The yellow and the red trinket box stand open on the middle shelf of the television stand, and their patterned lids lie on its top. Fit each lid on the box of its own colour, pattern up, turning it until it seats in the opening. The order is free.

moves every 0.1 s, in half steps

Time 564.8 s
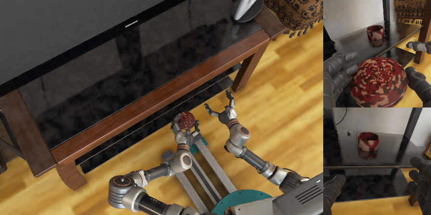C568 R574880413466528590590480540106t500437645i523561647m500561647r477561646e653880305 L533878386515524596596520480077t500556644i523461646m500461646r477449646e461822295

B493497453
B494498464
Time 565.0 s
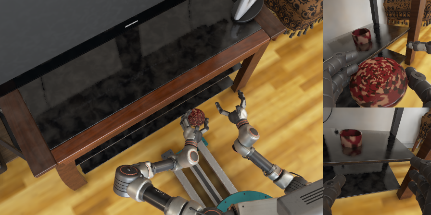C568 R588880414473528592592480533106t500437645i523561647m500561647r477561646e658880299 L544878390522524594594520473077t500556644i523461646m500461646r477449646e466822304

B497498476
B499499488
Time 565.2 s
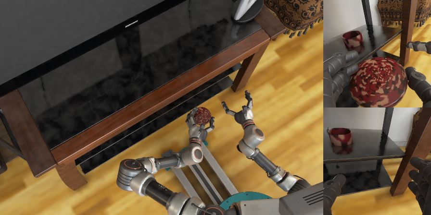C568 R595880414477528593594480529106t500437645i523561647m500561647r477561646e661880297 L550878392526524594593520469077t500556644i523461646m500461646r477449646e469822309

hold
hold
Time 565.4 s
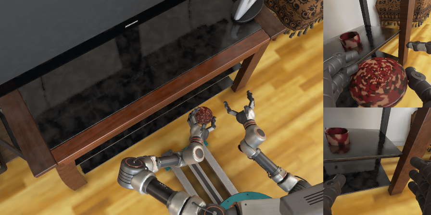C568 R596880414478528593594480528106t500437645i523561647m500561647r477561646e661880296 L551878392526524593593520469077t500556644i523461646m500461646r477449646e469822310

hold
hold
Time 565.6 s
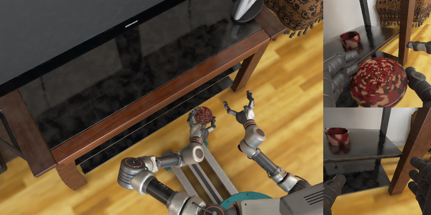C568 R595880414478528593594480528106t500437645i523561647m500561647r477561646e660880296 L551878392526524593593520469077t500556644i523461646m500461646r477449646e469822310

L495500517500496500500
L488500539502490500500
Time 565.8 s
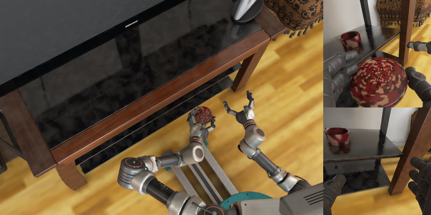C568 R595880414478528593594480528106t500437645i523561647m500561647r477561646e660880296 L550878393525524594593520470077t500556644i523461646m500461646r477449646e469823310

L482500560502484500500
L478502573502480500500
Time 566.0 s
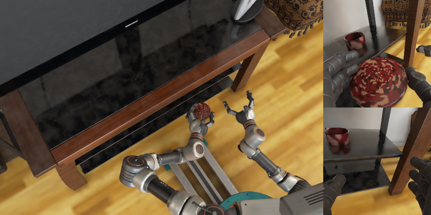C568 R595880414478528593594480528106t500437645i523561647m500561647r477561646e660880296 L548878400520524595595520475077t500556644i523461646m500461646r477449646e471824313

L476502581502478500500
L474500584502478500500
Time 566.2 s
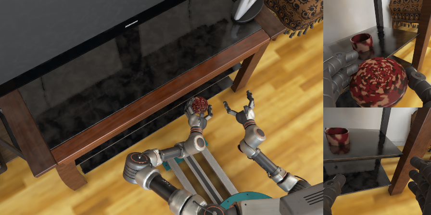C568 R595880414478528593594480528106t500437645i523561647m500561647r477561646e660880296 L546879409512523597597520483077t500556644i523461646m500461646r477449646e475825316

L474500582502478500500
L477500577502478500500e539506538
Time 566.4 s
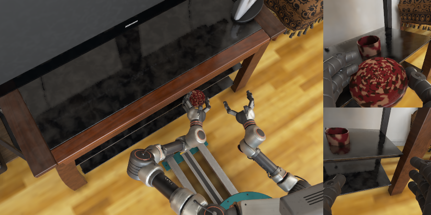C568 R595880414478528593594480528106t500437645i523561647m500561647r477561646e660880296 L542878418505522597598520491077t500556644i523461646m500461646r477449646e478826320

L482500560502482502500
L487500541500488502500
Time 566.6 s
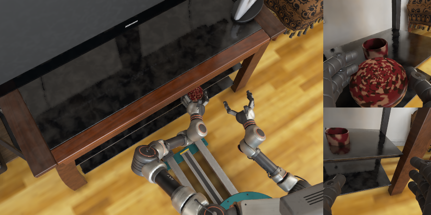C568 R595880414478528593594480528106t500437645i523561647m500561647r477561646e660880296 L541878424499521598598520496077t500556644i523461646m500461646r477449646e482827324

L494502521500494500500
hold
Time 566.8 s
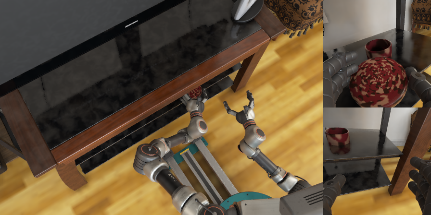C568 R595880414478528593594480528106t500437645i523561647m500561647r477561646e660880296 L539879427496521598598520500077t500556644i523461646m500461646r477449646e484827325

hold
hold
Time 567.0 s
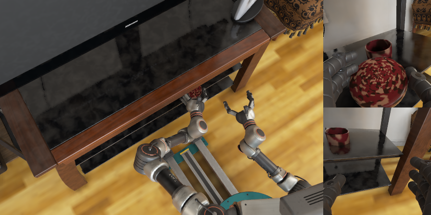C568 R595880414478528593594480528106t500437645i523561647m500561647r477561646e660880296 L539879427495521598598520500077t500556644i523461646m500461646r477449646e484827325

L501498520
L502498544
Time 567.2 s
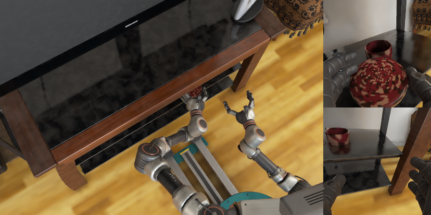C568 R595880414478528593594480528106t500437645i523561647m500561647r477561646e660880296 L539879429495521598598520500077t500556644i523461646m500461646r477449646e485827325

L499498565
L497500576
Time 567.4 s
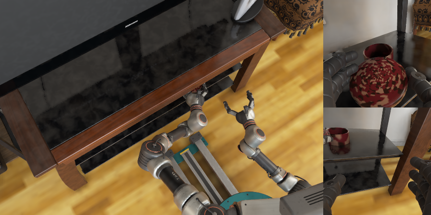C568 R595880414478528593594480528106t500437645i523561647m500561647r477561646e660880296 L539879438495521598598520500077t500556644i523461646m500461646r477449646e488827328

L498498580
L498498580498500500500
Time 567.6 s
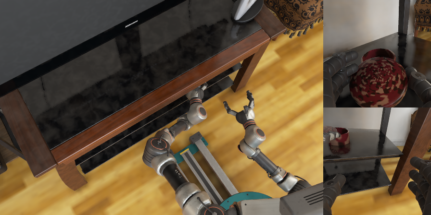C568 R595880414478528593594480528106t500437645i523561647m500561647r477561646e660880296 L539878447495521598598520500077t500556644i523461646m500461646r477449646e493828332

L496500580
L495500578
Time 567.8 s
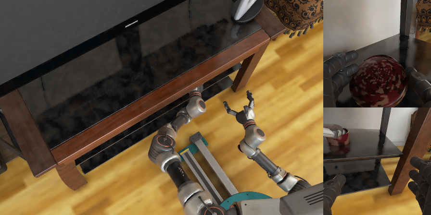C568 R595880414478528593594480528106t500437645i523561647m500561647r477561646e660880296 L539879456495521598598520500077t500556644i523461646m500461646r477449646e499828335

L495502566496500499500
L496504549
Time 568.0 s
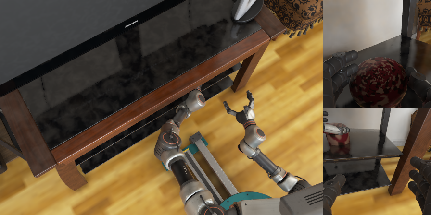C568 R595880414478528593594480528106t500437645i523561647m500561647r477561646e660880296 L538879462496523597598520500077t500556644i523461646m500461646r477449646e505829338

L499506529494500501500
L500508512494500501500
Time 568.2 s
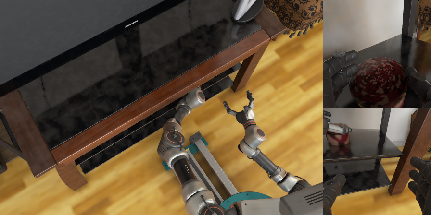C568 R595880414478528593594480528106t500437645i523561647m500561647r477561646e660880296 L538880465496525597598520499077t500556644i523461646m500461646r477449646e509829340

L501506504494500499500
L500508500494498499500
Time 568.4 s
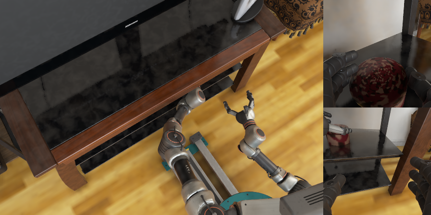C568 R595880414478528593594480528106t500437645i523561647m500561647r477561646e660880296 L538881465496527596598519499077t500556644i523461646m500461646r477449646e509829340

hold
hold
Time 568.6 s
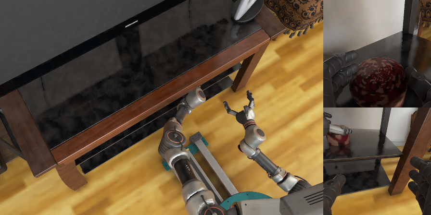C568 R595880414478528593594480528106t500437645i523561647m500561647r477561646e660880296 L538881465495528596598520499077t500556644i523461646m500461646r477449646e509829340

L500500500t500495501r500508500
Lt500498500r500503500
Lt500501500r500499500
Lt500501500i500498500m500498500r500499500
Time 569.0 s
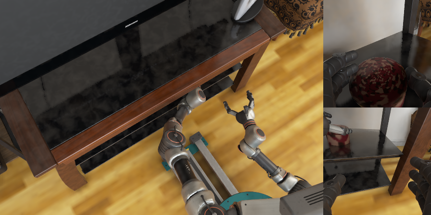C568 R595880414478528593594480528106t500437645i523561647m500561647r477561646e660880296 L538881465495528596598520499079t500557644i523460646m500460646r477448646e509829340

Lt500502500i500497500m500497500r500498500
Lt500503500i500496500m500496500r500498500
Lt500505500i500492500m500492500r500495500
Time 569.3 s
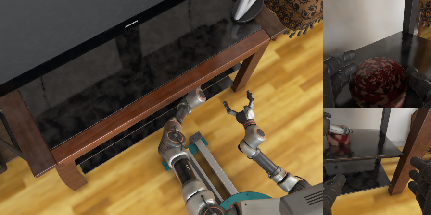C568 R595880414478528593594480528106t500437645i523561647m500561647r477561646e660880296 L538881465495528596598520499083t500558644i523458646m500458646r477446646e509829340

L500500498t500507500i500483500m500483500r500490500
L501500482t500507500i500482500m500482500r500489500
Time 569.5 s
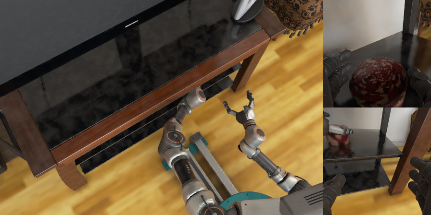C568 R595880414478528593594480528106t500437645i523561647m500561647r477561646e660880296 L538881464495528596598520499097t500562644i523448647m500448647r477440646e509829340

L501500461t500503500r500494500
L502500439t500500501r500500501
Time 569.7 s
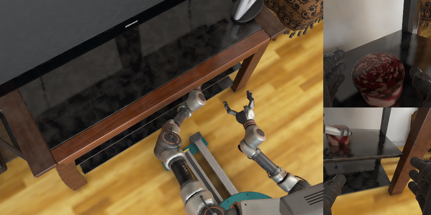C568 R595880414478528593594480528106t500437645i523561647m500561647r477561646e661880296 L538881459495528596598520500107t500564644i523440647m500440647r477436646e505828339

L505500422r500503500e436484473
L505498414t500499500
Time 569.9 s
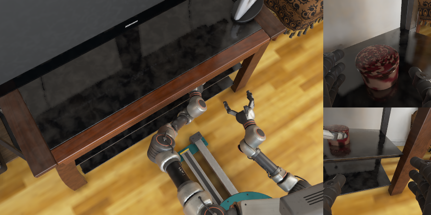C568 R595880414478528593594480528106t500437645i523561647m500561647r477561646e661880296 L539881450495528596598520500107t500563645i523439647m500439647r477439647e498827336

L505498412
L503500414
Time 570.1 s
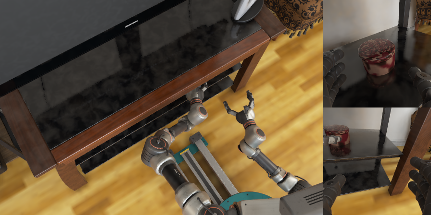C568 R595880414477528593594480528106t500437645i523561647m500561647r477561646e661880296 L539880440495528596598520500106t500563645i523439647m500439647r477439646e492825332

L502500418
L503500435
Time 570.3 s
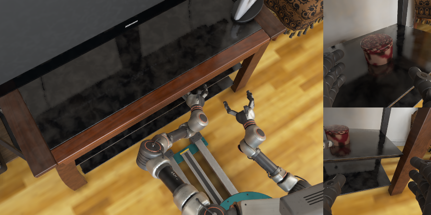C568 R595880414478528593594480528106t500437645i523561647m500561647r477561646e661880296 L540880432495528596598520500106t500563645i523439647m500439647r477439646e487825328

L502500455
L502500477
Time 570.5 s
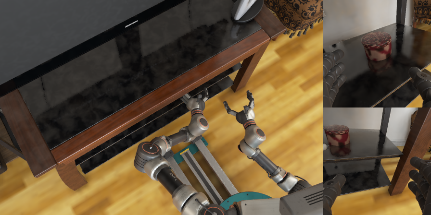C568 R596880414478528593594480528106t500437645i523561647m500561647r477561646e661880296 L540880428495528596598520500106t500563645i523439647m500439647r477439646e484825326

hold
hold
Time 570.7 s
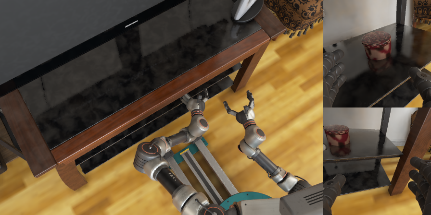C568 R595880414478528593594480528106t500437645i523561647m500561647r477561646e661880296 L540880428495528596598520500106t500563645i523439647m500439647r477439646e484825326

hold
hold
